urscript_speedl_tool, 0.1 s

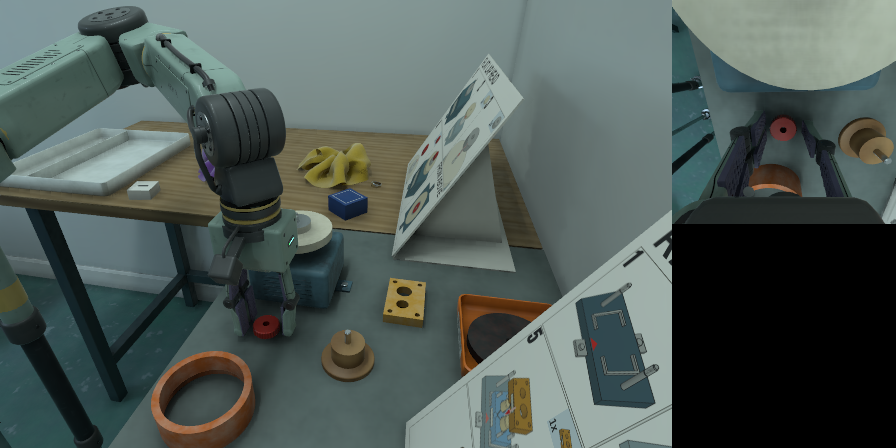R -94 359 390, 0 100 0, 97 0 -24, 46. Base. Camera 1185, -1 50 87, 100 1 0

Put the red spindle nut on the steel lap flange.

speedl(in_tool([-0.001, -0.001, 0.003, 0.00, 0.00, 0.00]), a=5)
rq_move(157)
set_base([0.000, 0.000, 0.00])
